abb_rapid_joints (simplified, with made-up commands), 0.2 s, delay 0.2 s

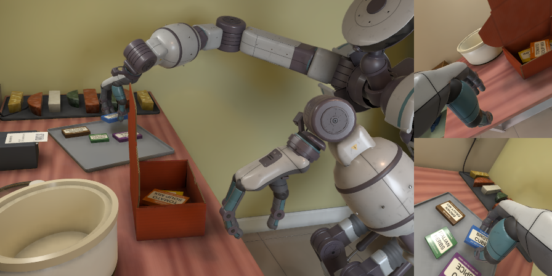R joints 142 46 -108 85 -116 90 -82, 897 -394 68, 0 0 -100, 50 -87 0, 45, tips 22 24 153, 30 89 155, 6 89 154. L joints 75 53 -4 113 54 -103 21, 712 438 120, 0 0 -100, -100 0 0, 58, tips 21 -19 153, 30 -97 154, 6 -97 155. Torso joints 279. Base. Camera 1052 1159 613, -28 -88 -37, -96 28 5
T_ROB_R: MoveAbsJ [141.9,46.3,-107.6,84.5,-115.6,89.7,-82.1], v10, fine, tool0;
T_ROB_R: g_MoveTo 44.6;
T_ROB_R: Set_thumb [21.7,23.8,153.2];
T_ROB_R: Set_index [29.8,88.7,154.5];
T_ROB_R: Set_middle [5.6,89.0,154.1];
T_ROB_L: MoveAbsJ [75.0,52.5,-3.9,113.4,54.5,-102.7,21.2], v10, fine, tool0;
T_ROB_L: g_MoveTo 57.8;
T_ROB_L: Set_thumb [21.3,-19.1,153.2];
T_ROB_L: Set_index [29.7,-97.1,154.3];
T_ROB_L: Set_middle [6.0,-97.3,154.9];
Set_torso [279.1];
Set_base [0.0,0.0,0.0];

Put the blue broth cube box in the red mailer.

T_ROB_R: MoveAbsJ [144.3,43.2,-106.8,92.1,-113.7,92.9,-79.3], v300, fine, tool0;
T_ROB_R: g_MoveTo 29.8;
T_ROB_R: Set_thumb [22.4,32.5,152.2];
T_ROB_R: Set_index [29.7,83.0,153.6];
T_ROB_R: Set_middle [5.6,87.4,153.8];
T_ROB_L: MoveAbsJ [74.8,52.6,-3.9,113.4,54.5,-102.7,21.2], v10, fine, tool0;
T_ROB_L: Set_thumb [21.1,-19.2,153.1];
T_ROB_L: Set_index [29.6,-97.2,154.3];
T_ROB_L: Set_middle [6.0,-96.5,154.3];
